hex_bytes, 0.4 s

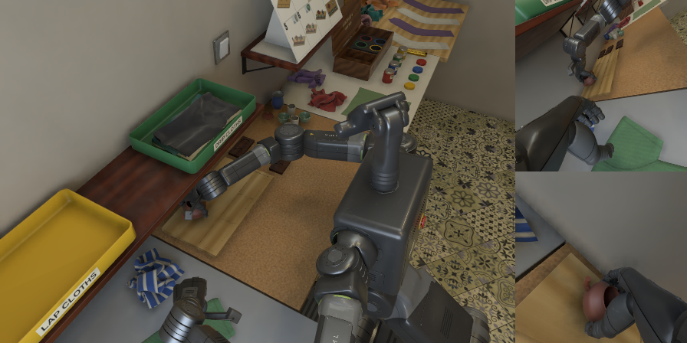R -213 1006 797, 9 98 15, -86 1 50, 74, tips 16 5 125, 21 94 125, 4 95 125, -12 91 121, -28 89 109. L -145 923 424, -1 99 10, 8 10 -99, 46, tips 15 -16 124, 21 -77 125, 4 -78 125, -13 -78 122, -28 -80 109. Base. Camera 1047, 0 72 70, 100 0 0

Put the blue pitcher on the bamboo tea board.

8008008008008008002227FA7B67FA80081F8008008198007FF8488077FF8557D7800800800800800800847800800800800800800800800800800800800800800800800800800
